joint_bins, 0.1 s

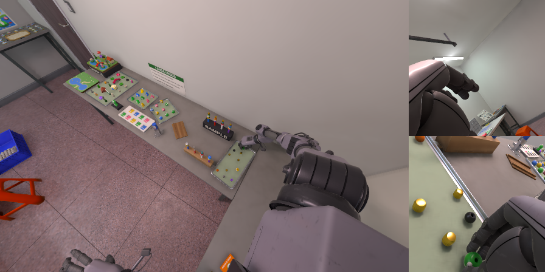R joints -18 47 49 119 -42 -100, 188 -591 28, -1 0 -100, 92 39 -1, 16, tips 15 31 124, 22 61 126, 5 62 125, -12 41 57, -27 39 52. L joints -26 8 136 136 32 -134, 443 257 383, 75 26 -61, -59 -17 -79, 96, tips 15 12 123, 26 -105 124, 5 -106 125, -16 -106 122, -40 -102 103. Torso joints 666. Base. Camera 197 -56 983, 28 -42 -87, -83 -55 0

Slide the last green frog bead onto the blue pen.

117 128 153 107 149 167 2 128 128 128 128 128 128 128 128 128 128 129 127 128 129 127 128 128 128 128 128 128 255 128 128 128 128 128 128 128 128 128 128 128 128 128 128 128 128 128 128 128
